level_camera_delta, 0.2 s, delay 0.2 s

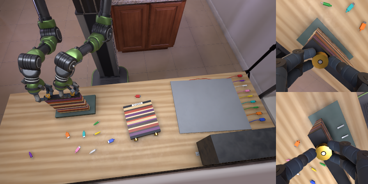R -527 792 399, 1 100 0, 28 -1 96, 18, tips 0 -17 143, 12 17 146, -12 18 146. L -388 791 415, 0 100 0, -69 0 -73, 21, tips 0 19 145, 12 -19 146, -12 -21 146. Base. Camera 1923, 0 88 47, 100 0 0

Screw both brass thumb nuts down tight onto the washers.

R499500501500602500485t500521490i500482493m500481493 L500500501500602500482t500484493i500512496m500513496 B500500500
